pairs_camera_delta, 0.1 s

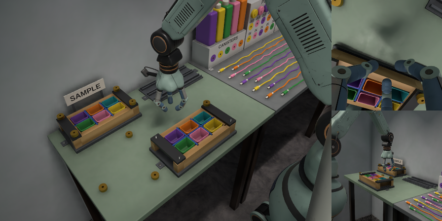R 19 -19 934, 6 74 67, 82 -42 39, 32, tips 0 -25 146, 21 12 146, -20 12 147. Base. Camera 1496, -5 -74 -67

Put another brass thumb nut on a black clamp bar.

position x=-35 y=+13 z=-2 rotation rx=-1.4 ry=-16.2 rz=-14.1 grip=+1 thumb thumb_x=+0 thumb_y=+0 thumb_z=+1 index index_x=+1 index_y=+1 index_z=+1 middle middle_x=+0 middle_y=+0 middle_z=+0
